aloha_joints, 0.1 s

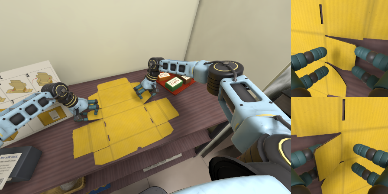R joints 82 40 -101 61 -68 67 105, 579 -231 31, 0 34 -94, 0 94 34, 41, tips 19 -29 113, 19 28 112, -19 28 112, -19 -29 113. L joints 77 22 -91 60 -81 66 124, 579 67 31, 0 -34 -94, 1 94 -34, 40, tips 19 30 114, 19 -26 112, -19 -26 112, -19 29 113. Torso joints 674. Base. Camera 126 -33 573, 61 -29 -74, -42 -91 0
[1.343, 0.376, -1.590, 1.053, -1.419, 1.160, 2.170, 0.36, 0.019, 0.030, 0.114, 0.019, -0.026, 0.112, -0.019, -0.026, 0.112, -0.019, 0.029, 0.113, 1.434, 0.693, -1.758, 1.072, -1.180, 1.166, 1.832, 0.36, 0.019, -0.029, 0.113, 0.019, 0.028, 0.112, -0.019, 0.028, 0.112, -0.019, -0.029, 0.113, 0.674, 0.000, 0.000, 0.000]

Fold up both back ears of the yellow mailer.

[1.368, 0.315, -1.583, 1.037, -1.418, 1.168, 2.219, 0.29, 0.019, 0.026, 0.112, 0.019, -0.022, 0.110, -0.019, -0.022, 0.110, -0.019, 0.023, 0.111, 1.467, 0.670, -1.756, 1.127, -1.192, 1.165, 1.915, 0.36, 0.019, -0.028, 0.113, 0.019, 0.029, 0.112, -0.019, 0.029, 0.112, -0.019, -0.029, 0.112, 0.674, 0.000, 0.000, 0.000]
